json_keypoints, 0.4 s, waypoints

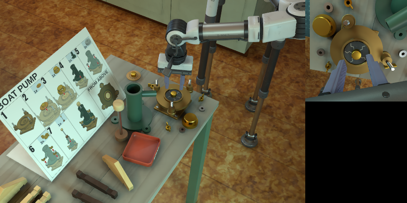R 651 -190 866, 1 1 -100, 16 -99 -1, 38. Camera 1557 1 1787, -65 -19 -74, -29 96 0
{"arm": {"points": [650.7, -191.4, 985.7, 646.8, -161.5, 865.9, 656.0, -219.2, 865.5]}}

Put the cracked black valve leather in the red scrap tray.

{"arm": {"points": [650.5, -191.4, 949.2, 646.6, -161.8, 829.3, 655.7, -219.5, 829.0]}}
